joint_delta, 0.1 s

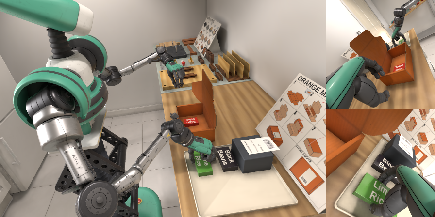R joints 27 48 -47 117 21 -72 54, 457 -166 905, 1 0 -100, 100 0 1, 51, tips 15 11 124, 23 77 126, 6 77 125, -10 40 61, -21 40 55. L joints 7 44 10 101 100 -81 -62, 433 276 1025, 15 -38 -91, -33 85 -41, 36, tips 15 -21 124, 24 -73 125, 6 -73 125, -10 -40 66, -21 -39 59. Torso joints 349. Base. Camera 321 -757 1549, 1 84 -54, 99 -9 -12

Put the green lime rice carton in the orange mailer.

R500500500500501500500485t501513499i499494499m500494499r500501497l500501498 L500500500500500500500501t500500500i500500500m500500500r500500500l500500500 B500500500
